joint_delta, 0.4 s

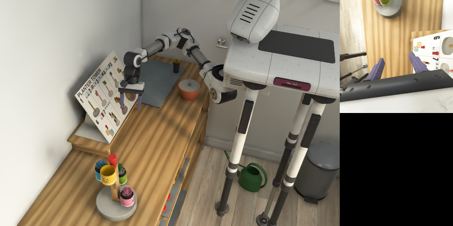R joints 46 107 -77 115 -61 77 -28, 636 184 1072, -5 34 -94, 99 17 1, 68. Torso joints 652. Base. Camera 129 1384 2164, 19 -73 -66, -96 -29 4

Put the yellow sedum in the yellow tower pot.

R690475510587480472563500 B500500500
